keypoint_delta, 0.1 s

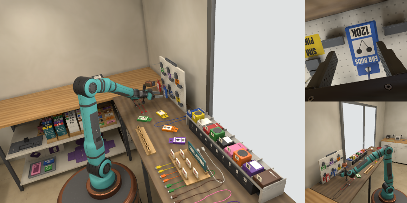R -31 874 1701, 92 25 30, -32 0 95, 66. Camera 1759, -5 48 88, 99 11 0

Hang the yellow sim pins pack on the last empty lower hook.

R492488481483536460509536466
